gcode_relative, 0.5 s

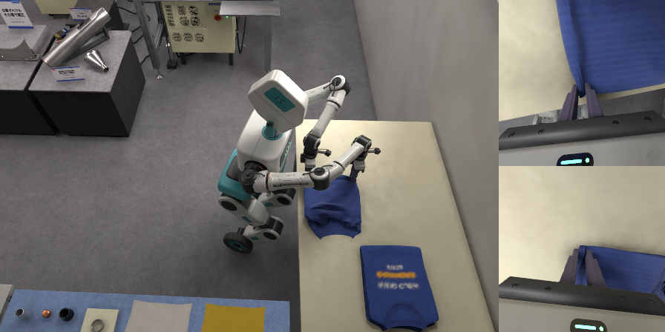R 490 84 820, 4 -11 -99, 31 -94 12, 18. L 266 9 820, 4 -12 -99, 31 -94 13, 17. Base. Camera 393 -1058 2446, -22 52 -83, 93 36 -2

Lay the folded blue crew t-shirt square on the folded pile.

T1 G91 G1 X1.9 Y-5.6 Z0.7 A-0.1 B-0.3 C0.0 S3.2
T2 G91 G1 X2.0 Y-5.6 Z1.1 A0.0 B0.0 C0.0 S3.6
